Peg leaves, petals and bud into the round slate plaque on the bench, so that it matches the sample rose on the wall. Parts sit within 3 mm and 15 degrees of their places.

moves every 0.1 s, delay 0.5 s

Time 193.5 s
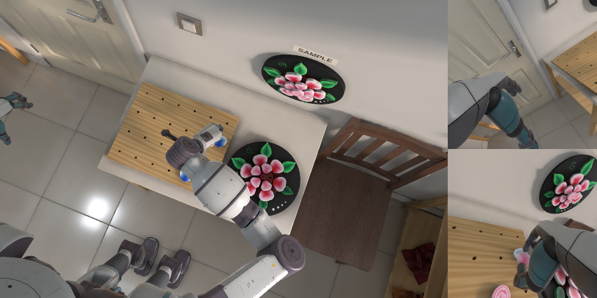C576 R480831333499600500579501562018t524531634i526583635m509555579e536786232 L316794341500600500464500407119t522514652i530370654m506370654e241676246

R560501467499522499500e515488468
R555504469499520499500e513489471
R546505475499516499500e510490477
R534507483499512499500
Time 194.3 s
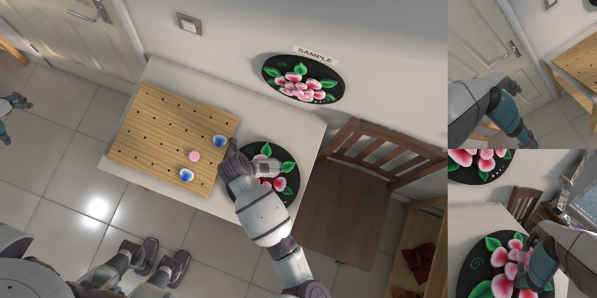C576 R528832307500600500600500506018t524531634i526583635m509555579e551777202 L316794341500600500464500407119t522514652i530370654m506370654e241676246

hold
hold
R500501500
R500503501499499501500
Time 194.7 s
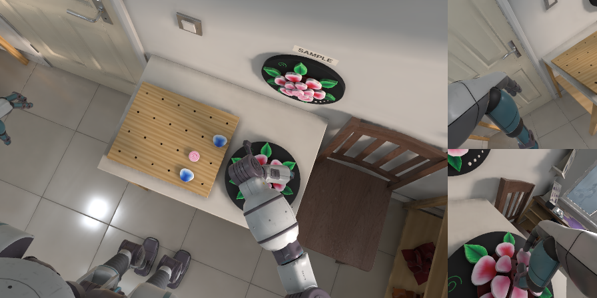C576 R538835302500600500600500494018t524531634i526583635m509555579e553776197 L316794341500600500464500407119t522514652i530370654m506370654e241676246

R500505502
R500505502500499501500
R500505502500499501500
R501505501
R500505500
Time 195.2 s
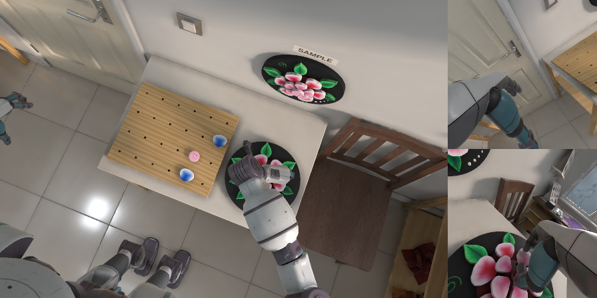C576 R538836302501600500600499494018t524531634i526583635m509555579e553776197 L316794341500600500464500407119t522514652i530370654m506370654e241676246

R500505500
R500505500
hold
hold
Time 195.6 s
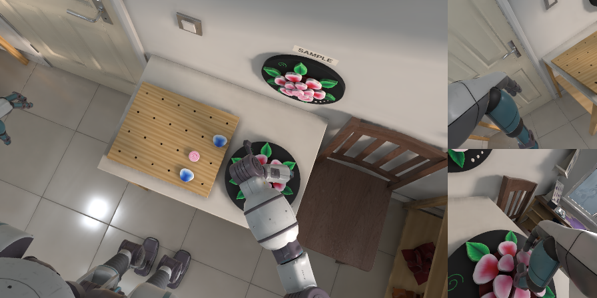C576 R538838303499600499600501496018t524531634i526583635m509555579e552777197 L316794341500600500464500407119t522514652i530370654m506370654e241676246

hold
R500497500
R500494500
R500491500
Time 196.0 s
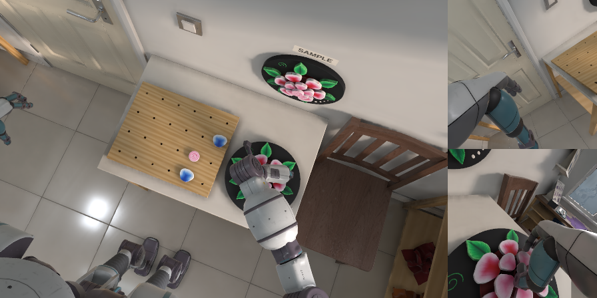C576 R538840302499600499600501496018t524531634i526583635m509555579e552778197 L316794341500600500464500407119t522514652i530370654m506370654e241676246

R500491500
hold
hold
R500500500
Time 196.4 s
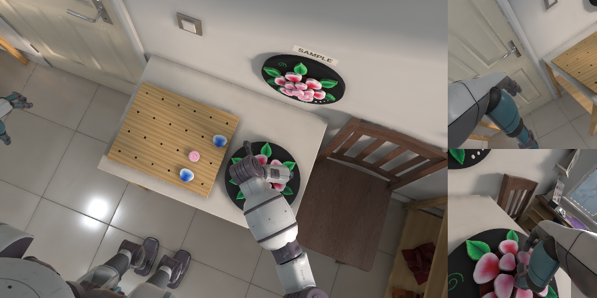C576 R538840302499600499600501496018t524531634i526583635m509555579e552777197 L316794341500600500464500407119t522514652i530370654m506370654e241676246

hold
hold
R500501500
R500503500
